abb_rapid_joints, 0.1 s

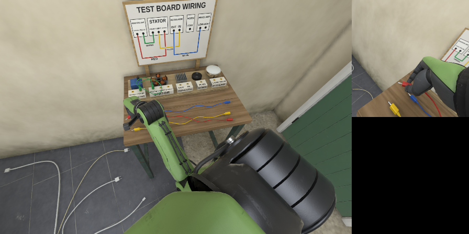R joints 8 -3 125 -79 6, 533 -129 99, 30 12 -95, 95 -9 29, 1, tips 16 35 124, 16 57 126, 7 45 62, -11 43 56. Torso joints 637. Base. Camera 107 -46 613, 46 -37 -81, -63 -78 0
MoveAbsJ [8.2,-3.5,124.9,-78.7,5.6], vmax, fine, tool0;
g_MoveTo 1.2;
Set_thumb [15.5,34.6,124.5];
Set_index [16.5,56.7,126.2];
Set_middle [6.7,44.9,62.2];
Set_ring [-10.8,42.9,55.6];
Set_torso [636.7];
Set_base [0.0,0.0,0.0];

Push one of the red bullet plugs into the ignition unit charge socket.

MoveAbsJ [11.9,-2.6,121.6,-76.3,-6.6], vmax, fine, tool0;
g_MoveTo 0.3;
Set_thumb [16.5,46.2,121.4];
Set_index [17.9,43.7,121.7];
Set_ring [-10.8,42.9,55.5];
